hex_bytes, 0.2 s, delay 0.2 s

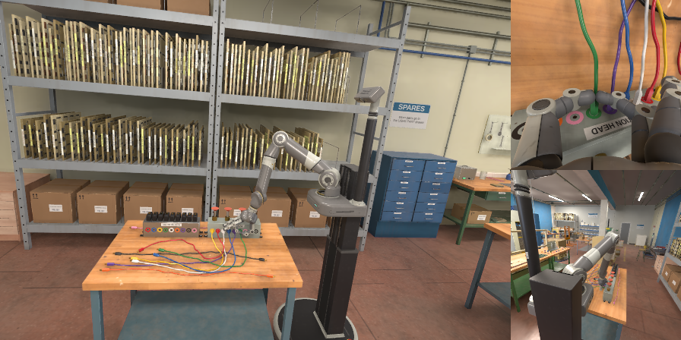R -29 867 1701, -37 93 -7, -92 -37 -13, 0, tips 0 -13 159, 30 114 165, 0 9 161, -30 114 166. Base. Camera 925, 2 24 97, 100 -8 0

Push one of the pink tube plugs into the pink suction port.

87B7FE7008007F781AE338008008008008008008008008008008177F5800800800
